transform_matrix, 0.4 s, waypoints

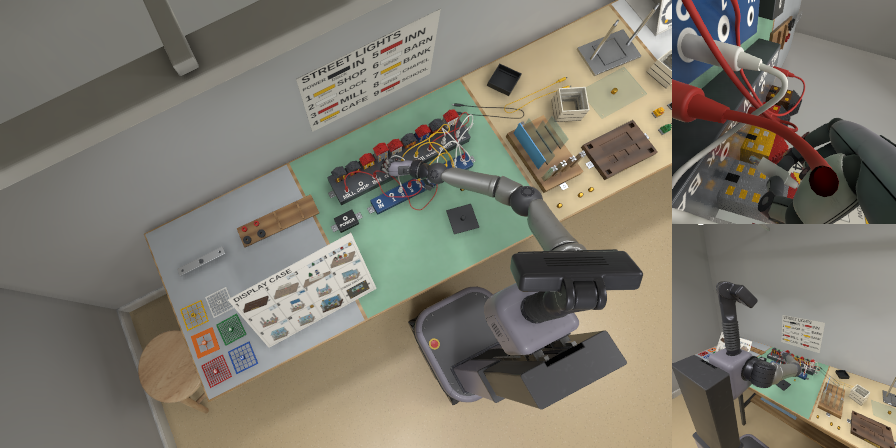R 697 52 87, 83 5 -56, 9 97 21, 2, tips 15 28 90, 16 46 92, 6 39 52, -9 37 46. Base. Camera 112 383 1687, 28 -4 -96, -44 -89 -9
matrix: -0.551 0.088 0.830 0.697 0.225 0.973 0.046 0.052 -0.804 0.212 -0.556 0.087; gripper: 0.002; thumb: 0.015 0.028 0.090; index: 0.016 0.046 0.092; middle: 0.006 0.039 0.052; ring: -0.009 0.037 0.046
base: 0.000 0.000 0.000

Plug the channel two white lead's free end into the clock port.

matrix: -0.527 0.093 0.845 0.698 0.221 0.975 0.031 0.051 -0.821 0.203 -0.534 0.076; gripper: 0.000; thumb: 0.017 0.038 0.086; index: 0.018 0.036 0.085; middle: 0.006 0.038 0.053; ring: -0.009 0.037 0.047
